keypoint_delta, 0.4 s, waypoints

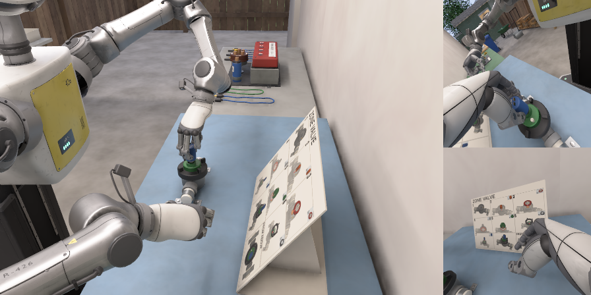R -67 486 527, 14 64 75, 98 0 -19, 16, tips 15 28 134, 17 74 135, 7 47 80, -11 44 71. L -103 508 813, -3 100 0, 36 1 93, 24, tips 15 -30 134, 26 -71 135, 7 -71 135, -11 -47 60. Base. Camera 637, -1 52 85, 100 2 0

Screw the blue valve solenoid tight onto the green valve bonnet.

R500500500500500500500500500t500501500i500499500m500500500r500500500 L499506500495500488506500515t500481494i499510497m500508497r500501500
